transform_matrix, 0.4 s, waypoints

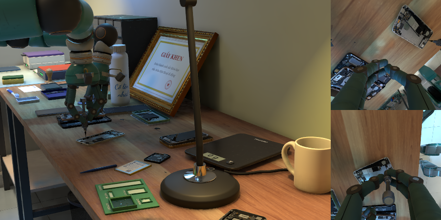R 503 -88 75, 0 0 -100, -100 4 0, 4, tips 0 -11 144, 12 10 146, -12 11 146. L 564 47 52, -28 -13 -95, -70 -65 30, 0, tips 0 5 145, 12 -3 147, -12 -5 146. Base. Camera 172 -1256 391, 43 87 -25, 90 -45 -2
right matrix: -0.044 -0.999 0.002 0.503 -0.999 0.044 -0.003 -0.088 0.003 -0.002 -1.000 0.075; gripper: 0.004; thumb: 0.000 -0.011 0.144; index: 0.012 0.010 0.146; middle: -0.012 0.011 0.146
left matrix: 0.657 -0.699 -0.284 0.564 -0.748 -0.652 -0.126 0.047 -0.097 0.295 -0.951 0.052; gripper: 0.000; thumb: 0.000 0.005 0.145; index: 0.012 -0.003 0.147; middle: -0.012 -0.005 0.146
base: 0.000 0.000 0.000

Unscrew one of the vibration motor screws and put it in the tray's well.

right matrix: -0.767 -0.642 -0.001 0.502 -0.642 0.767 -0.004 -0.090 0.003 -0.002 -1.000 0.075; gripper: 0.000; thumb: 0.000 0.009 0.134; index: 0.012 -0.006 0.138; middle: -0.012 -0.006 0.138
left matrix: 0.657 -0.699 -0.283 0.564 -0.748 -0.652 -0.127 0.048 -0.096 0.295 -0.951 0.052; thumb: 0.000 0.003 0.144; index: 0.012 -0.001 0.146; middle: -0.012 -0.004 0.145
